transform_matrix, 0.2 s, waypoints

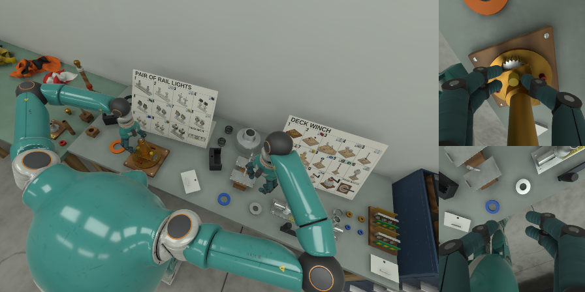R 312 -382 261, 1 0 -100, -43 -90 0, 38, tips 0 -28 146, 12 27 147, -12 26 146. L 351 174 85, -6 -8 -99, 93 -38 -3, 25, tips 0 21 145, 12 -21 147, -12 -21 147. Base. Camera -60 -318 954, 54 14 -83, 36 -93 9
right matrix: 0.902 -0.432 0.006 0.312 -0.432 -0.902 -0.001 -0.382 0.006 -0.002 -1.000 0.261; gripper: 0.038; thumb: 0.000 -0.028 0.146; index: 0.012 0.027 0.147; middle: -0.012 0.026 0.146
left matrix: 0.373 0.926 -0.064 0.351 0.923 -0.377 -0.081 0.174 -0.099 -0.029 -0.995 0.085; gripper: 0.025; thumb: 0.000 0.021 0.145; index: 0.012 -0.021 0.147; middle: -0.012 -0.021 0.147
base: 0.000 0.000 0.000

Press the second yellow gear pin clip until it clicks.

right matrix: 0.902 -0.432 0.006 0.311 -0.432 -0.902 -0.001 -0.383 0.006 -0.002 -1.000 0.261; thumb: 0.000 -0.029 0.145
left matrix: 0.381 0.924 -0.039 0.339 0.920 -0.383 -0.082 0.175 -0.090 -0.005 -0.996 0.096; gripper: 0.026; thumb: 0.000 0.022 0.145
